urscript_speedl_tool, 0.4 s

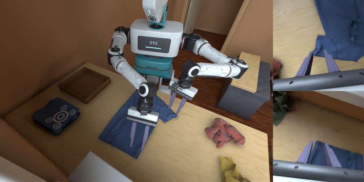R 4 622 274, -16 83 -53, -96 0 29, 42. L 211 622 481, -11 99 -9, -75 -2 66, 40. Base. Camera 690, 0 71 70, 100 0 0

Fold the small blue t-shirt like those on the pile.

speedl(in_tool([0.003, 0.006, 0.003, -0.03, 0.02, 0.03]), a=5) # right
rq_move(172) # right
speedl(in_tool([0.004, 0.000, 0.003, 0.04, -0.01, 0.02]), a=5) # left
rq_move(174) # left
set_base([0.000, 0.000, 0.000])
